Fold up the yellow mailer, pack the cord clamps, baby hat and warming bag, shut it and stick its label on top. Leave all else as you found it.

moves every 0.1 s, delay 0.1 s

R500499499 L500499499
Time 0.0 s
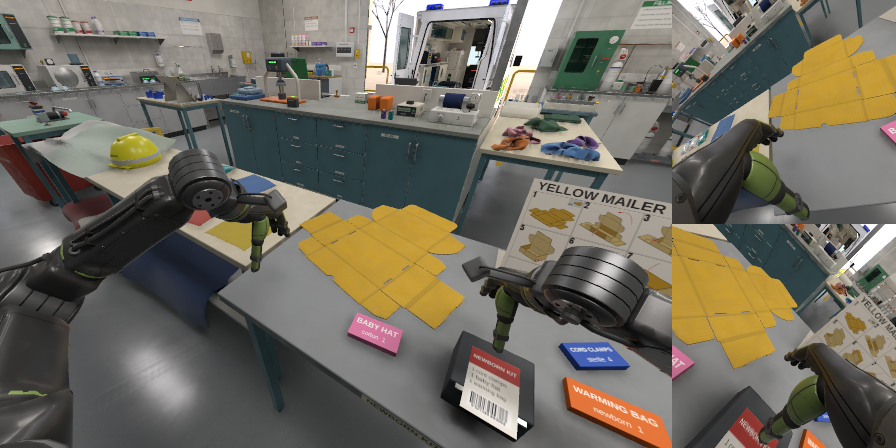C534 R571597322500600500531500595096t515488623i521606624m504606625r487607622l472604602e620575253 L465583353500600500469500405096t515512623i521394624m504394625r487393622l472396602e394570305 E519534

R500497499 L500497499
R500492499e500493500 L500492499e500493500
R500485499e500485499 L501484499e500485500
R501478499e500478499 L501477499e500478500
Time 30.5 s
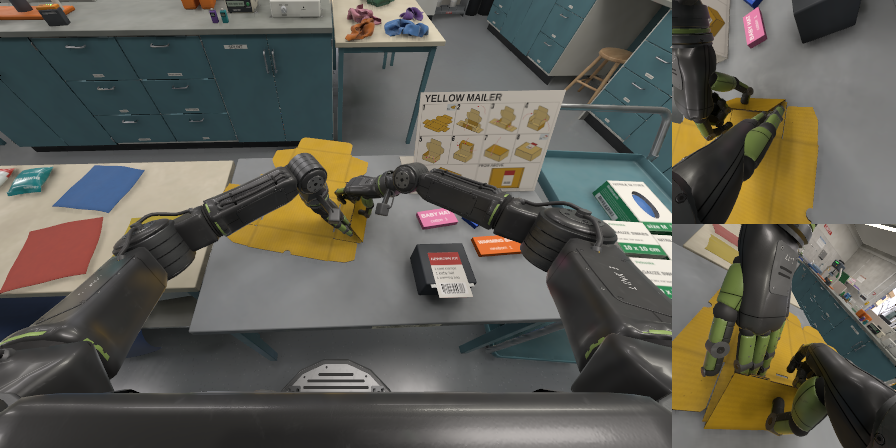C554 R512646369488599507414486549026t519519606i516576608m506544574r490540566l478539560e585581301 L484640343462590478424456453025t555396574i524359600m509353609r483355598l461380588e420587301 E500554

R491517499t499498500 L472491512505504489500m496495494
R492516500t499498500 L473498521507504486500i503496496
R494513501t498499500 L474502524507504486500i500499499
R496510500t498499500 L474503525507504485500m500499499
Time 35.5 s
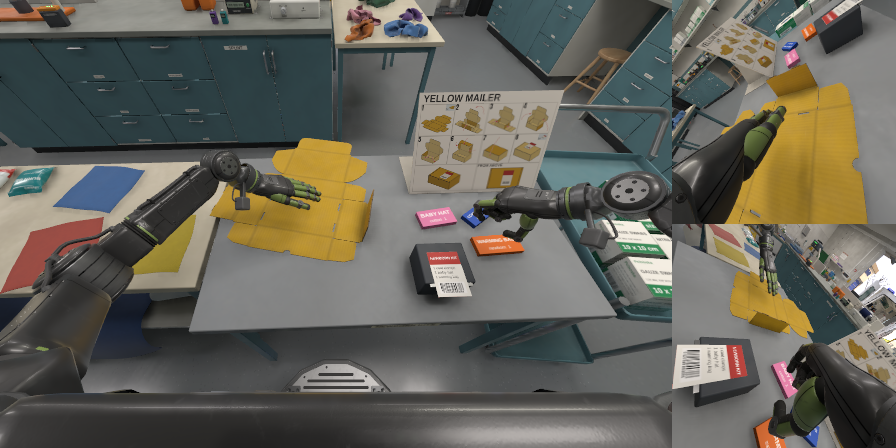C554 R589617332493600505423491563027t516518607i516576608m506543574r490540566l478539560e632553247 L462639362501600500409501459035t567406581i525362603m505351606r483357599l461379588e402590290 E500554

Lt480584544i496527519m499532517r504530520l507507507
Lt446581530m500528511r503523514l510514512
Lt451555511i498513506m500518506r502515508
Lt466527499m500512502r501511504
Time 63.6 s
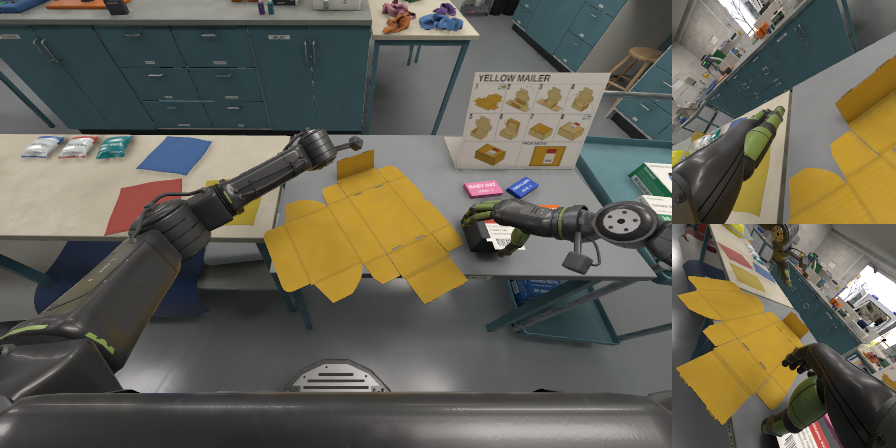C554 R584623327488598517434480573076t515501624i521591626m504594626r488594622l472590609e633549239 L479626382490599506534509406029t555396575i527357597m504347602r482355597l460378585e431583307 E500554

R493508492504506502500t500512500i500489500m500488500r500489500l500490499 L504501495498508501500
R494504494503504502500t500511500i500489500m500488500r500488500l500498499 L503501496498506501500
R492503493503503503500t500503500i500495500m500495500r500494500l500498500 L503500496498506501500
R493503493503504503500t500502500i500496500m500495500r500495500l500499500e500496502 L504499495499506501500e500499501
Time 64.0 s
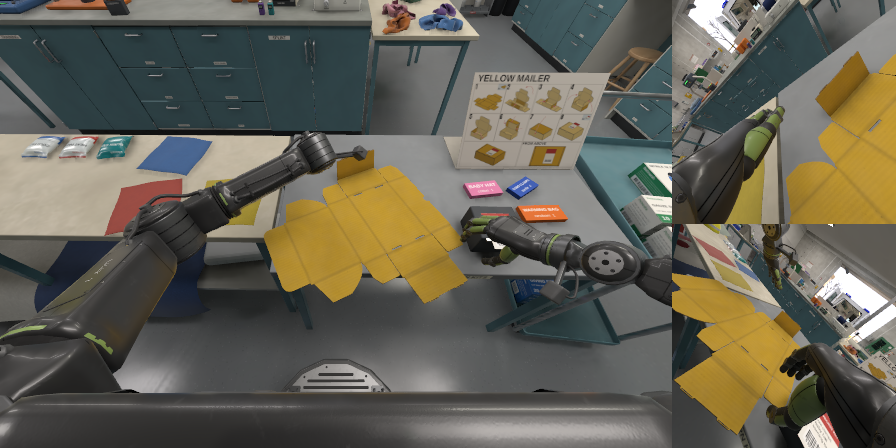C554 R581627323486596525442472577046t515516624i521576625m504578626r488579622l473578609e633548238 L481627379489599504522506403029t555396575i527357597m504347602r482355597l460378585e430583306 E500554

R495505493503505502500t500499500i500499500m500499500r500497500e500495505 L503499495499506501500e499498501
R493512490504508502500t500509499i500494499m500497499 L505500493498509502500e498498501
R489518485506511503500t500501500i500499500m500499500 L509502490496514503500e498498501
R486519482508513505500t500510498i500495499m500496499 L512501489496518503500
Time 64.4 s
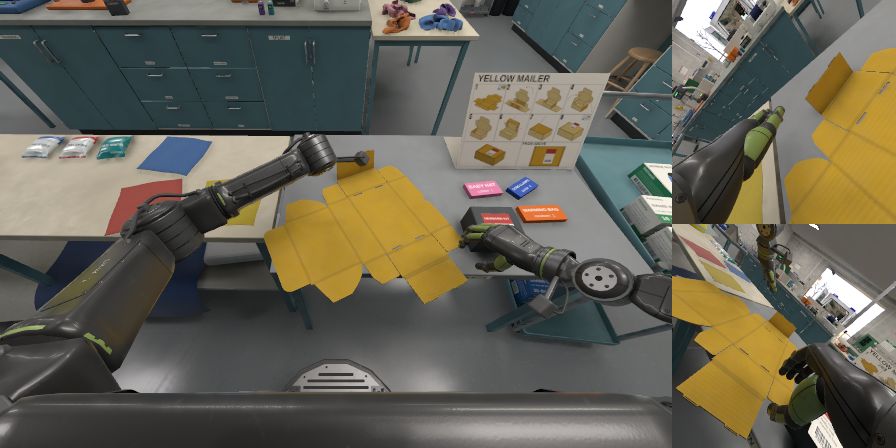C554 R578630320485594531451465580039t515520624i521572625m504575625r488576622l473577609e633548239 L484627377486599503509504400029t555396575i527357597m504347602r482355597l460378585e429582307 E500554

R485518481509513506500t500499500i500502500m500499500 L512502488496518503500
R485519480509513506500 L512502488495518503500
R485518481509513505500 L512502488495518503500
R489513487506510504500m500501500 L512502488496518503500
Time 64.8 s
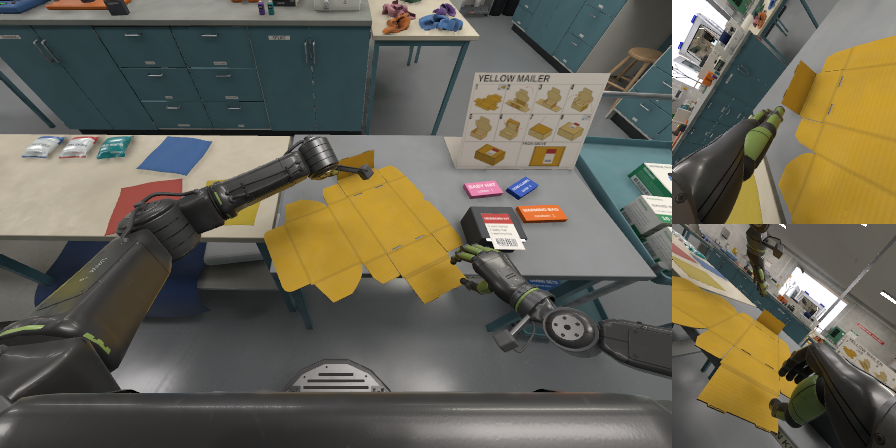C554 R572639313484587546470451582038t515521624i521573625m504574625r488575622l473577609e632559241 L489628373482598500482496402029t555396575i527357597m504347602r482355597l460378585e429582307 E500554

R495505494 L512502487496518504500
L512502488495518504500
L513502488495518503500
L512502488496518503500
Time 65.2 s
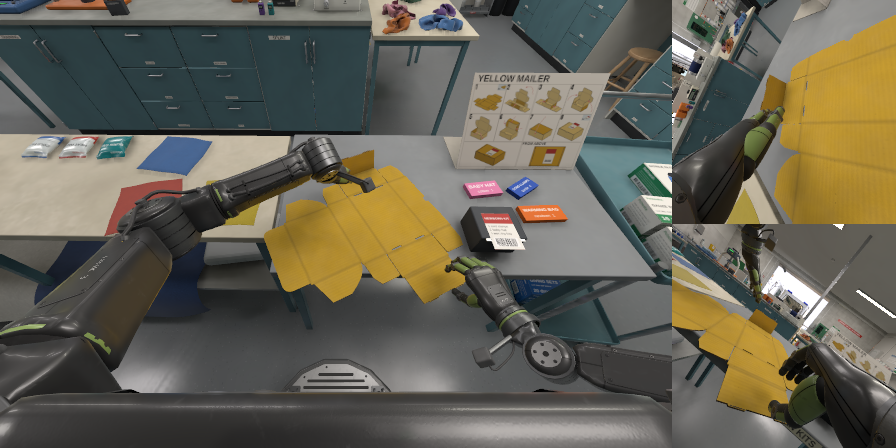C554 R570641311485585551477447582039t515520624i521574625m504574625r488575622l473577609e632562241 L495630368476597499457488411029t555396575i527357597m504347602r482355597l460378585e430581308 E500554

L512502488496519503500
L512502487495518503500
L512501487495518503500e507494504
L512501487495518503500
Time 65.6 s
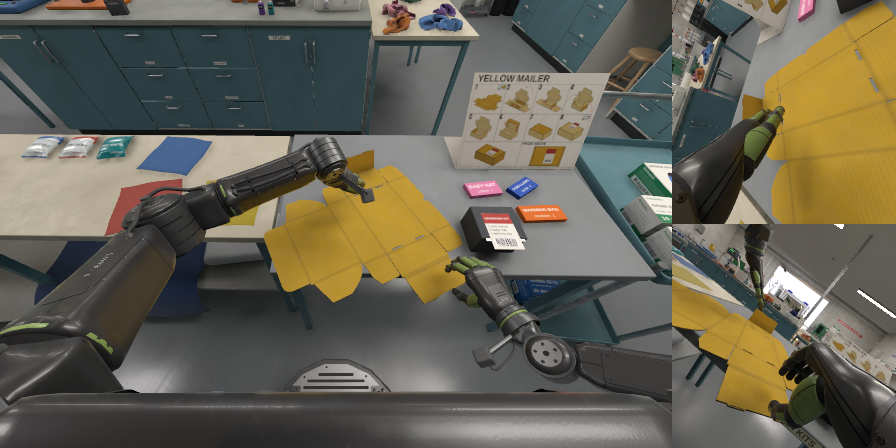C554 R570641311485585550476447582039t515520624i521574625m504574625r488575622l473577609e632561241 L500631363471596499435480427029t555396575i527357597m504347602r482355597l460378585e432579309 E500554

L511502488496518504500
L512502488496518503500
L512502487495518503500
L511502487495518504500
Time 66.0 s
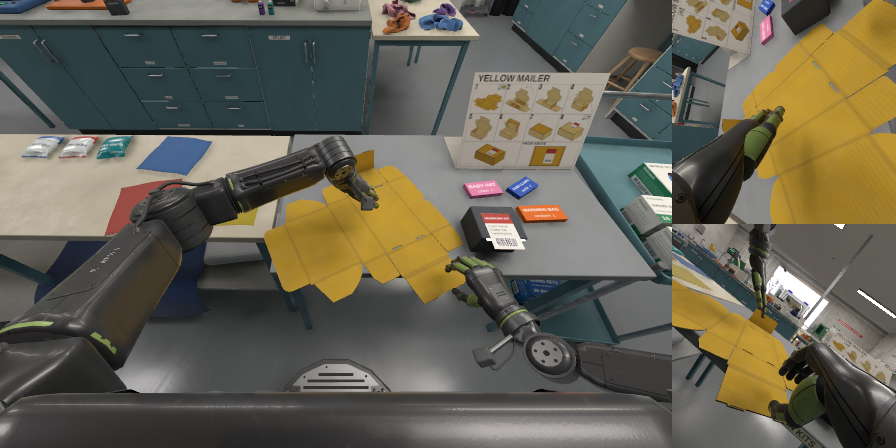C554 R570641311485585550476447582039t515520624i521574625m504574625r488575622l473577609e632561241 L505632358466594502419472448029t555396575i527357597m504347602r482355597l460378585e436578310 E500554

L512502487496518504500
L512502488496518503500
L512502488495518503500
L511502488495518503500
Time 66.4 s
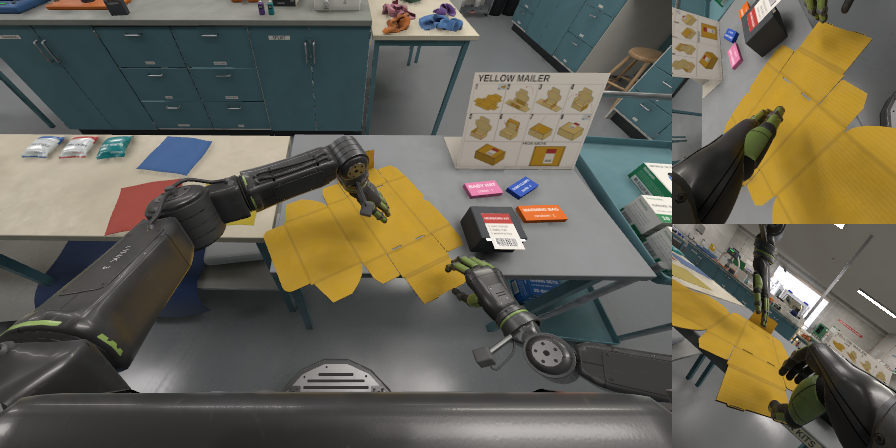C554 R570641311485585550476447582039t515520624i521574625m504574625r488575622l473577609e632561241 L511634353462592505410464474029t555396575i527357597m504347602r482355597l460378585e443577311 E500554

L512502487496518503500
L512502487496518503500
L512501487495518504500e520492501
L511502487495518504500e520488502
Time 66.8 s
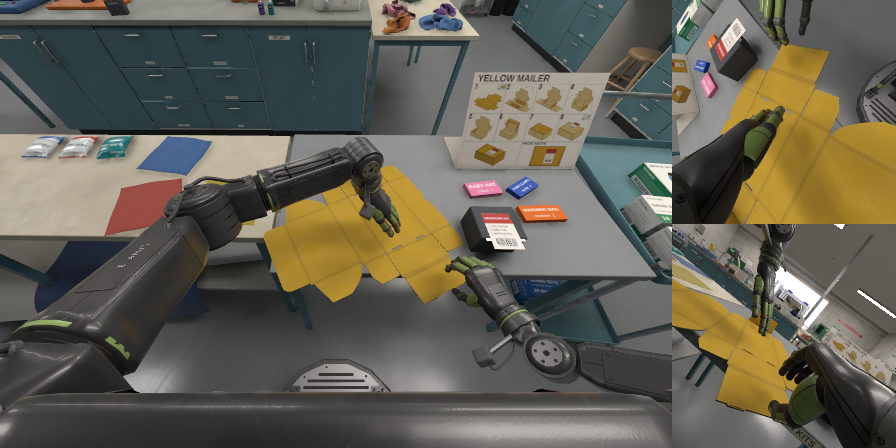C554 R570641311485585550476447582039t515520624i521574625m504574625r488575622l473577609e632561241 L516635348459591509409459501029t555396575i527357597m504347602r482355597l460378585e450576311 E500554

L512502487496518503500e521490501
L510510489497515502500
L506522492497511502500
L501528496498506501500
